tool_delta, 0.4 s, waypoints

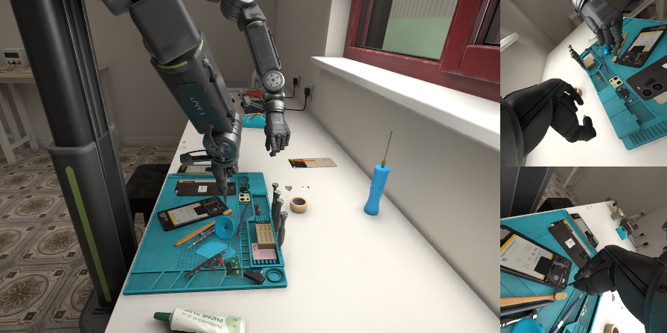R -59 358 587, 11 99 1, -21 2 98, 1, tips 13 30 105, 19 40 105, 6 47 106, -8 35 52, -18 33 47. L 65 335 743, -6 100 0, -19 -1 98, 14, tips 14 -21 91, 14 -59 92, 5 -37 63, -8 -33 55, -18 -33 50. Base. Camera 1180, 1 45 89, 100 -2 0

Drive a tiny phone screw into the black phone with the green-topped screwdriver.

R499503500505500550499t501504499i500500500m500497499r500500500l500500500 L499500500500500500499t500500500i499501500m500500500r500500500l500501500 B500500500
